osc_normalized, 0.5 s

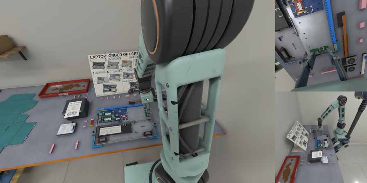R 392 1 835, 0 -15 -99, 100 0 0, 48. Base. Camera 0 123 1383, 71 -10 -69, -14 -99 0

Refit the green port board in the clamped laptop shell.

[0.000, 0.000, 0.025, 0.006, -0.005, 0.001, 0.09, 0.000, 0.000, 0.000]
